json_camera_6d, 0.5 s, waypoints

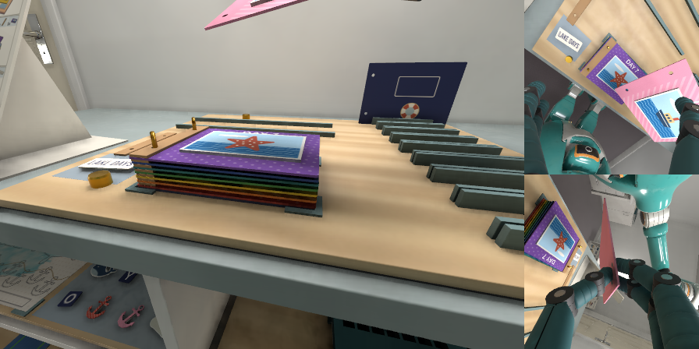R 127 -209 194, -86 42 -28, -10 -69 -72, 0, tips 0 -5 145, 12 9 146, -12 7 146. L -83 -225 175, 13 90 42, 88 -30 37, 126, tips 0 82 141, 12 -81 143, -12 -81 143. Base. Head 13 25. Camera 897, 0 -91 -42
{"right": {"position": [0.127, -0.209, 0.194], "rotation": [0.497, 0.588, -0.638, -0.103, -0.690, -0.716], "gripper": 0.000, "thumb": [0.000, -0.005, 0.145], "index": [0.012, 0.009, 0.146], "middle": [-0.012, 0.007, 0.146]}, "left": {"position": [-0.083, -0.225, 0.175], "rotation": [-0.459, -0.326, 0.826, 0.880, -0.298, 0.371], "gripper": 0.126, "thumb": [0.000, 0.082, 0.141], "index": [0.012, -0.081, 0.143], "middle": [-0.012, -0.081, 0.143]}, "base": [0.000, 0.000, 0.000], "head": [0.232, 0.434]}

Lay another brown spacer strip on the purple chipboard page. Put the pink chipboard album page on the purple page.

{"right": {"position": [0.065, -0.187, 0.199], "rotation": [0.468, 0.391, -0.792, -0.010, -0.894, -0.448], "gripper": 0.000, "thumb": [0.000, 0.020, 0.130], "index": [0.012, -0.012, 0.135], "middle": [-0.012, -0.014, 0.134]}, "left": {"position": [-0.078, -0.224, 0.172], "rotation": [-0.736, -0.188, 0.650, 0.653, -0.447, 0.611], "gripper": 0.126, "thumb": [0.000, 0.083, 0.142], "index": [0.012, -0.081, 0.143], "middle": [-0.012, -0.081, 0.143]}, "base": [0.000, 0.000, 0.000], "head": [0.232, 0.434]}
